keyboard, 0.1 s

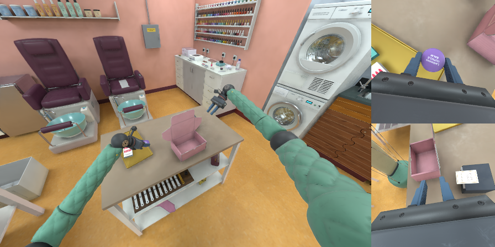R 184 521 776, -64 64 -42, -55 0 84, 30. L -282 652 583, 35 73 58, 85 0 -52, 52. Base. Head -2 39. Camera 746, 0 63 78, 100 0 0

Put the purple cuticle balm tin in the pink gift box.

L> d19 r5 s11 e1 x3
